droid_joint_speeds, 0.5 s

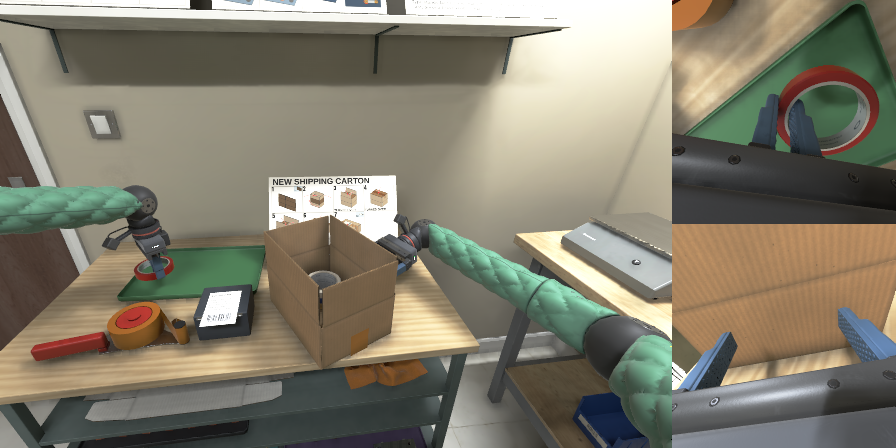R joints 67 30 -68 66 146 -93 90, 861 -80 98, -56 80 -20, 82 57 0, 108. L joints 110 55 -124 85 103 -73 -21, 858 508 73, 0 -1 -100, 70 71 0, 13. Torso joints 602. Base. Camera 158 5 572, 90 1 -44, 2 -100 0

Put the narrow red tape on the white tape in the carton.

[0.00, 0.00, 0.00, 0.00, 0.00, 0.00, 0.00, 0.02, 0.17, -0.13, 0.09, 0.22, 0.05, -0.15, 0.27, 0.93, 0.000, 0.000, 0.000, 0.000]
